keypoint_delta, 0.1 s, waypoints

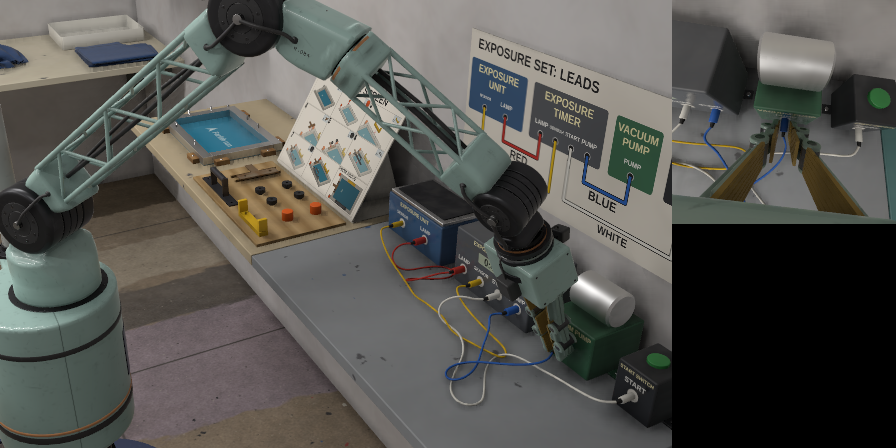R 384 826 1146, 37 91 20, 48 0 -88, 19. Base. Camera 886, 0 46 89, 100 0 0

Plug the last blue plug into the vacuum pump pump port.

R499500500489499518509499482 B500500500
